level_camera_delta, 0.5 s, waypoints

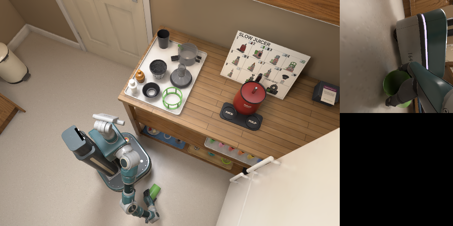R -158 2112 135, 29 77 56, -80 -13 58, 78, tips 15 2 126, 21 96 126, 4 94 126, -12 93 122, -28 95 107. Base. Camera 2151, 0 92 39, 100 0 0

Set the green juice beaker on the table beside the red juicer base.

R499458499500500500484t499522501i500485502m500491500r500498501l500500500
